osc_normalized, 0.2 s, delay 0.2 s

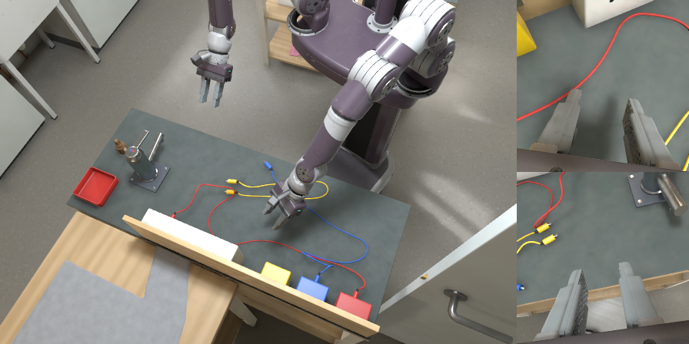R 434 -277 186, 62 17 -77, 25 -97 -1, 34. L 576 94 77, 54 -18 -82, -33 -94 -1, 45. Base. Camera 828 395 1163, -28 -36 -89, -66 75 -9

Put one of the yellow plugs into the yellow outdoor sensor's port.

[0.000, -0.002, 0.000, 0.000, 0.000, 0.000, 0.27, -0.009, -0.260, -0.030, -0.039, -0.048, -0.207, 0.05, 0.000, 0.000, 0.000]
